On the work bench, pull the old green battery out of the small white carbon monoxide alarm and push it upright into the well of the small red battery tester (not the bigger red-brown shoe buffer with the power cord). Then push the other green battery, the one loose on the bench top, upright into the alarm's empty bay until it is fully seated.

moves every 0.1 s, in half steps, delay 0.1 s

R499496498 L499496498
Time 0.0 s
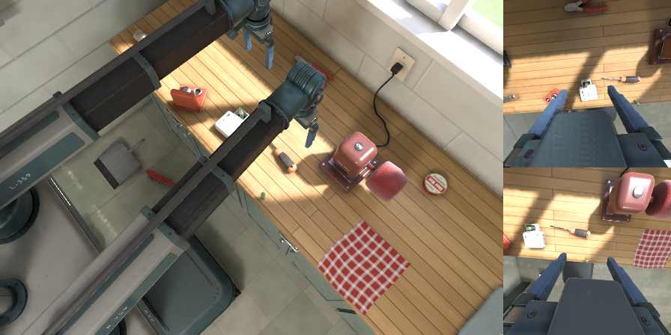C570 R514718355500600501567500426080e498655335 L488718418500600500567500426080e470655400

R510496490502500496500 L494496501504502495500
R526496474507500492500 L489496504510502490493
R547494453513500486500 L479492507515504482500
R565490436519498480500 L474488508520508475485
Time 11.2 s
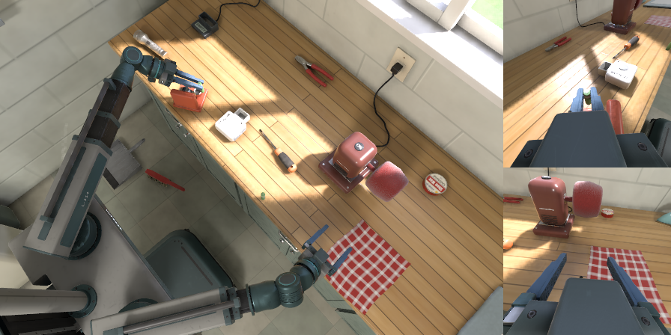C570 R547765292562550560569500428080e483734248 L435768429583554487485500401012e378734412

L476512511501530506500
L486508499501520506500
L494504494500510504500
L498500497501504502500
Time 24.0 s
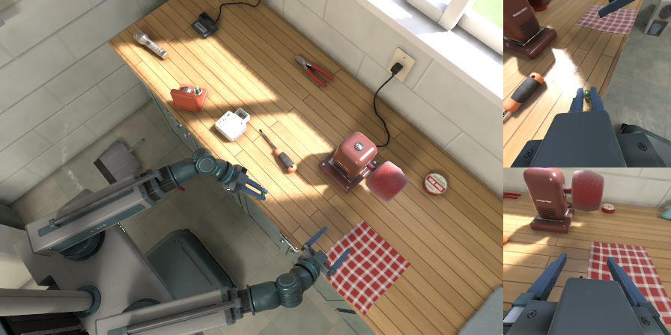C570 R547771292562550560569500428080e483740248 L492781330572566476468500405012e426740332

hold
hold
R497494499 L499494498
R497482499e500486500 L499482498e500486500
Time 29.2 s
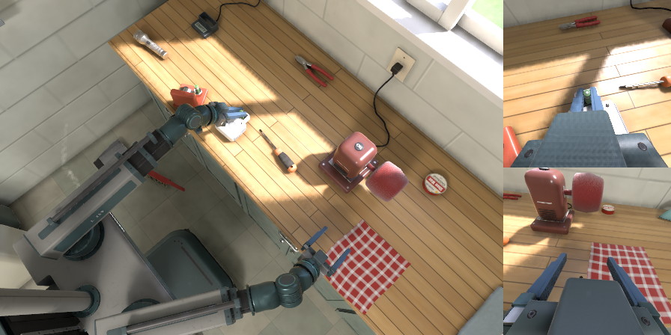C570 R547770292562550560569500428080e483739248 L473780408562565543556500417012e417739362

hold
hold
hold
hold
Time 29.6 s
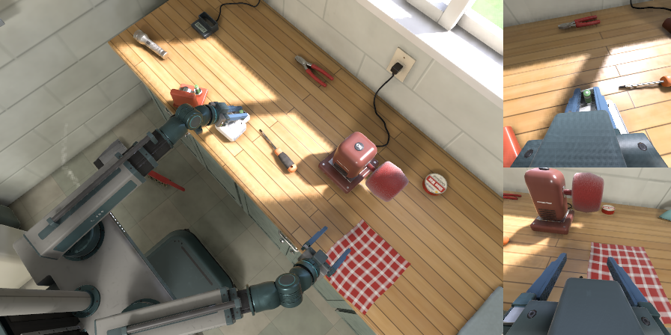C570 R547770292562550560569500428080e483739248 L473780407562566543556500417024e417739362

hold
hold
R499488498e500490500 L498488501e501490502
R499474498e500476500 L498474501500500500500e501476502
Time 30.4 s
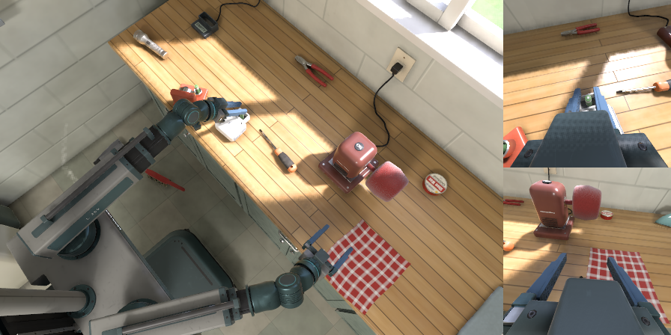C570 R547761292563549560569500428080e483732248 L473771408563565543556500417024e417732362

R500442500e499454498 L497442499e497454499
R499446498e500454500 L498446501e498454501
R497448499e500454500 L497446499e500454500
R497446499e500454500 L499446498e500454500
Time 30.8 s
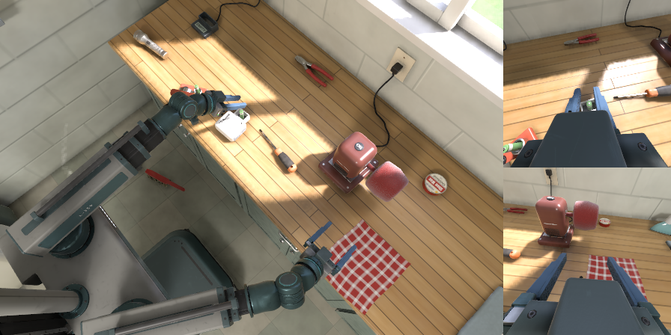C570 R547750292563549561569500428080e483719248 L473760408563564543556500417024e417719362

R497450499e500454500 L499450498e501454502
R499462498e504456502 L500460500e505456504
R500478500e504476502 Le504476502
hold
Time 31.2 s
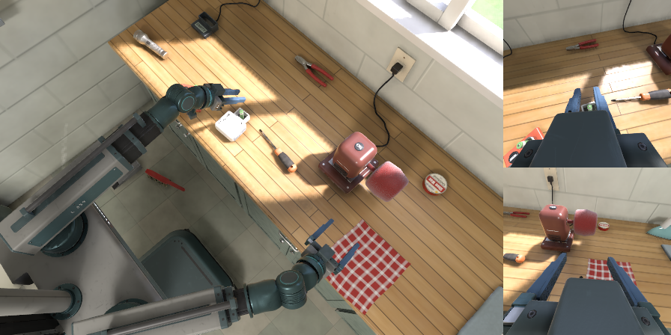C570 R547742292562550560569500428080e483711248 L473752408562566543556500417024e417711363

hold
R497498499
hold
L497496499
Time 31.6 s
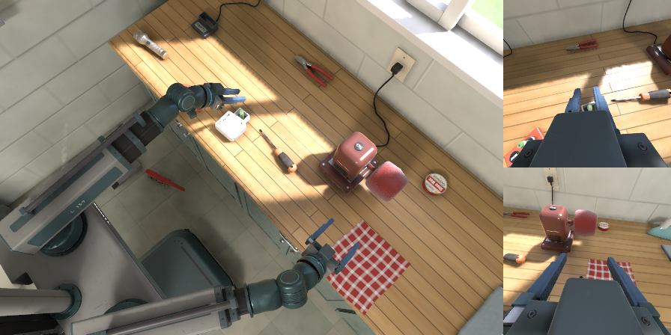C570 R547743292562550560569500428080e483711248 L473753408562566543556500417024e417711363

hold
hold
hold
hold
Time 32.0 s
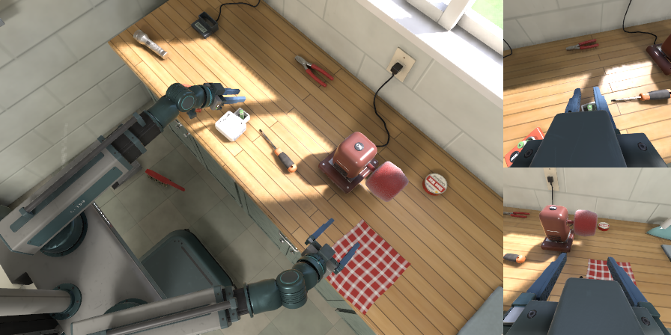C570 R547743292562550560569500428080e483711248 L473752408562566543556500417024e417711363

hold
hold
hold
hold
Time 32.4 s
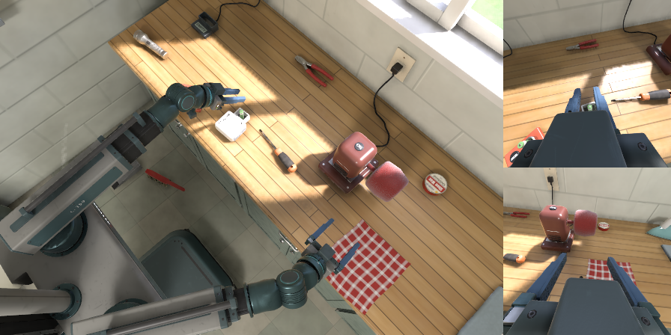C570 R547743292562550560569500428080e483711248 L473752408562566543556500417024e417711363

hold
hold
hold
hold
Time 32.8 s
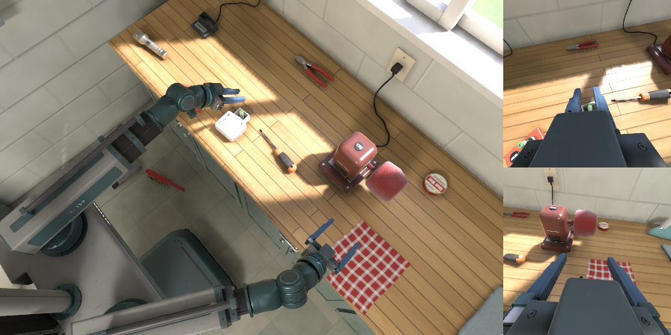C570 R547743292562550560569500428080e483711248 L473752408562566543556500417024e417711363

done
